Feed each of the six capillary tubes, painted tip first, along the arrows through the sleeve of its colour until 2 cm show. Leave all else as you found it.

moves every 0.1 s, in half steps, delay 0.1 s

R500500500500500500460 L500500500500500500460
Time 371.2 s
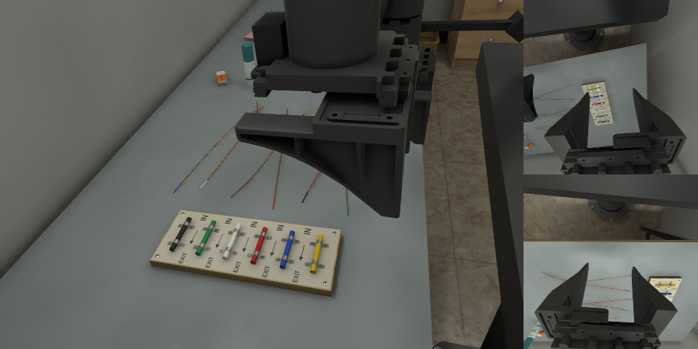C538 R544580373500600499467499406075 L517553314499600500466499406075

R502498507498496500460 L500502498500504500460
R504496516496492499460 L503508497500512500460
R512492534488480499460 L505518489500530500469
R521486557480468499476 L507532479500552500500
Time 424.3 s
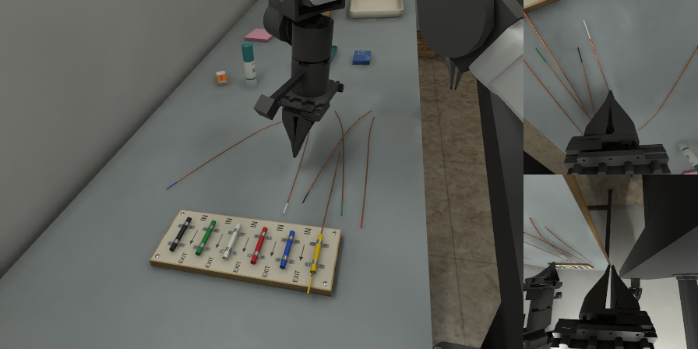C538 R570588412471567432592499460004 L503597392489599511411485543000

L448492520513510515500
L419494529517514525500
L392496537521518534500
L383500539521520540500
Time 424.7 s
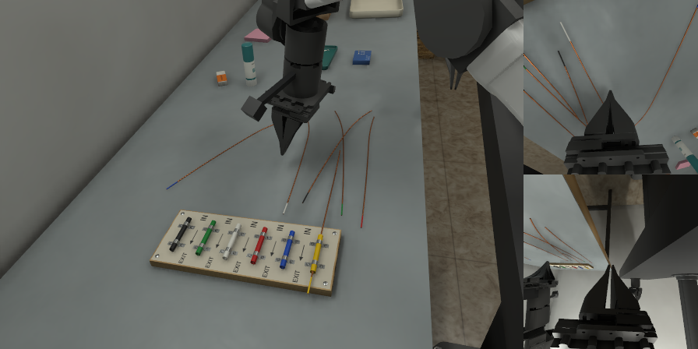C538 R570588412471567432592499460004 L495597395482597518415475546000

L389506532515518539500
L406510520509514531500
L431516514505510522500
L452516513505506514500
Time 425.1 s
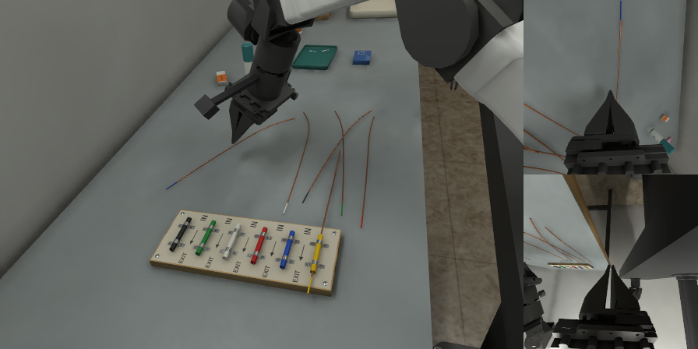C538 R570588412471567432592499460004 L475595403462586534430450550000

L469510511
L481504510503502505500
L488500507
hold
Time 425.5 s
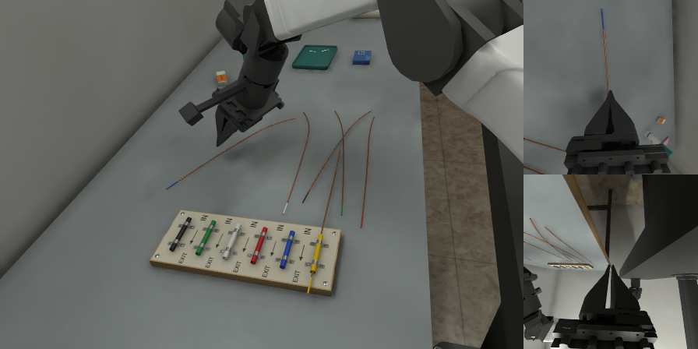C538 R570588412471567432592499460004 L470596404459583537434445551000

hold
L489510503
L486516505500500502500
L482526508498498501500
L479534509
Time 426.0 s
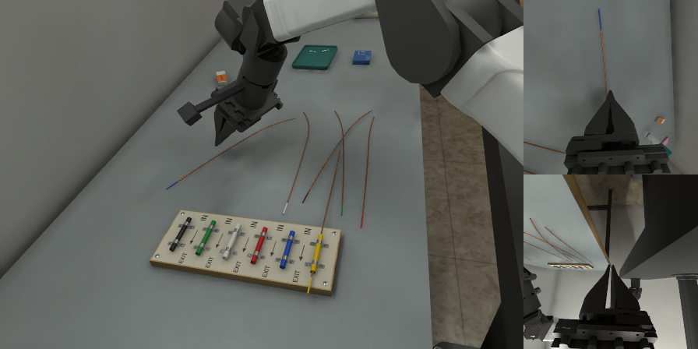C538 R570588412471567432592499460004 L469597405458583537435444551000

L481536503
L486532497
L491528494
L495524497496500499500
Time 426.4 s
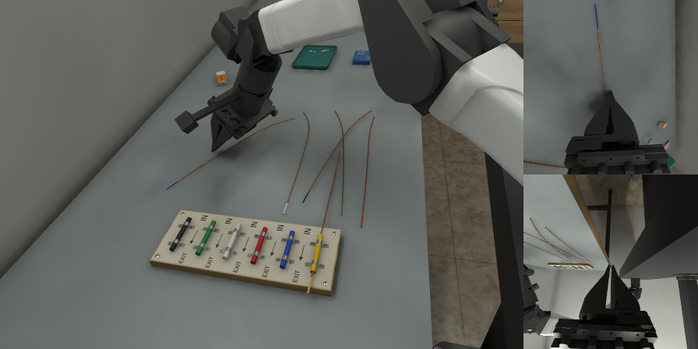C538 R570588412471567432592499460004 L466601406458583537435444551000

L495522497
L495524497
L497528497
L497530495
L498532491496498499500
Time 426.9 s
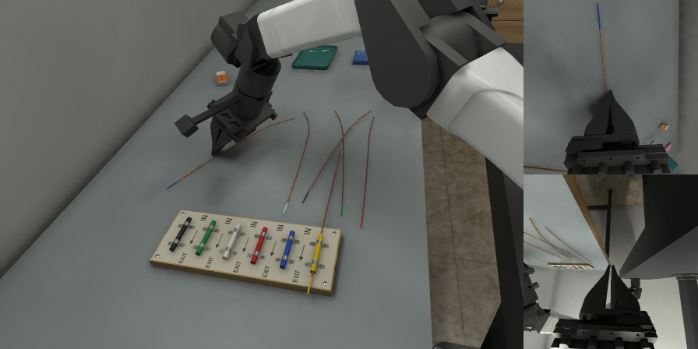C538 R570588412471567432592499460004 L466602406458583537435444551000

L505534489495496497500
L515532481494490492500
L528530472493484488500
L545528460490478481500
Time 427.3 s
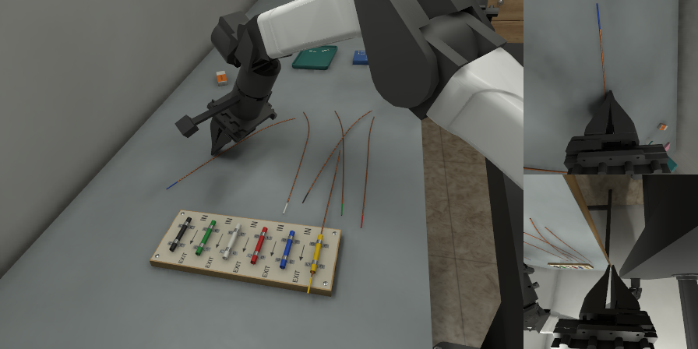C538 R570588412471567432592499460004 L467602407458583537434444550000

L564526448485474476500
L580522441480472470500
L589518441479474470500
L591514446479480470500
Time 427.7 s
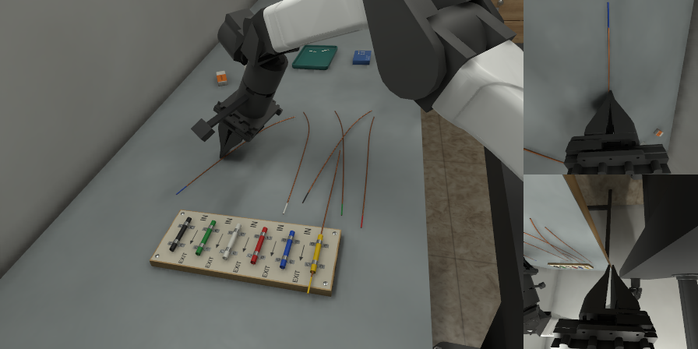C538 R570588412471567432592499460004 L472602404459586531423449539000

L590510452480486470500
L586508459483492469500
L582506469483496469500
L572504474486498472500
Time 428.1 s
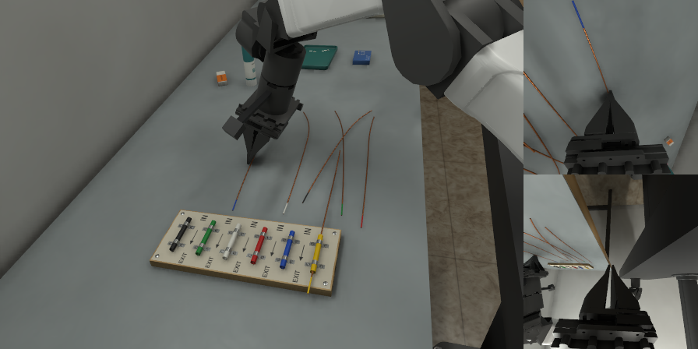C538 R570588412471567432592499460004 L485603398469593521414463535000

L565500479488500474500
L545500486
L527500490495502488500
L509502488494500490500
